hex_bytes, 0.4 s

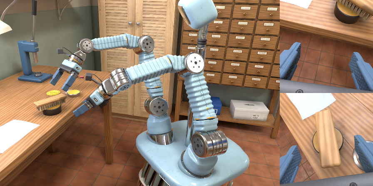R -367 403 1012, -48 71 -52, -74 -1 67, 94. L -235 454 885, -75 64 15, 20 0 98, 86. Camera 522, 1 40 92, 100 -2 0

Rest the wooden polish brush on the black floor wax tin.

76C7FC5E680080080000080080080080080080015E
